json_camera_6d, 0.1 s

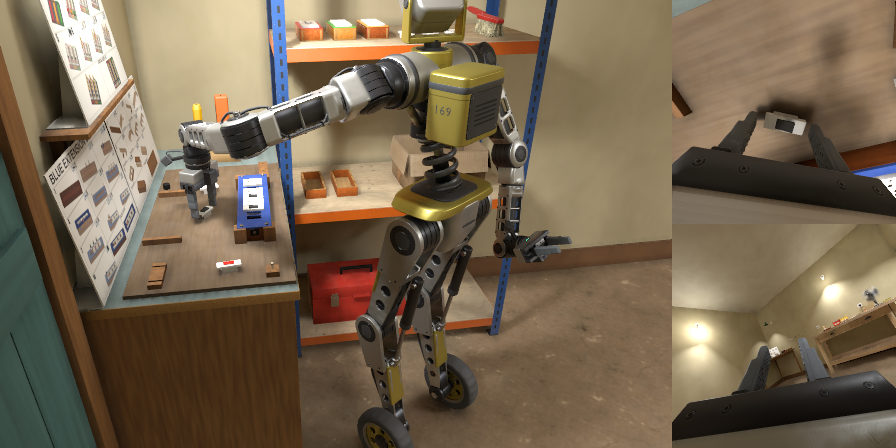R 614 57 1425, 43 -8 -90, -77 48 -41, 40. L -358 -45 1415, 1 88 47, 37 -44 82, 72. Base. Camera 1504, -1 -88 -47
{"right": {"position": [0.614, 0.057, 1.425], "rotation": [-0.464, -0.874, -0.143, -0.774, 0.478, -0.414], "gripper": 0.040}, "left": {"position": [-0.358, -0.045, 1.415], "rotation": [-0.931, -0.165, 0.327, 0.366, -0.438, 0.821], "gripper": 0.072}, "base": [0.000, 0.000, 0.000]}

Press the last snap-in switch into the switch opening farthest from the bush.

{"right": {"position": [0.614, 0.057, 1.425], "rotation": [-0.464, -0.874, -0.143, -0.774, 0.478, -0.414], "gripper": 0.040}, "left": {"position": [-0.358, -0.045, 1.416], "rotation": [-0.930, -0.165, 0.327, 0.367, -0.438, 0.821], "gripper": 0.072}, "base": [0.000, 0.000, 0.000]}
